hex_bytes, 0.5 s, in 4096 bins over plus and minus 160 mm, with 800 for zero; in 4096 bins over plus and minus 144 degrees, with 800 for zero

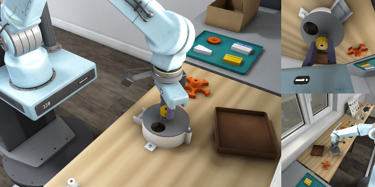R 60 440 487, 0 100 0, -30 0 96, 30. Camera 518, 0 64 77, 100 0 0

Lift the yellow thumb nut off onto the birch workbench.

8A17A27FE7FE8004CCB4F
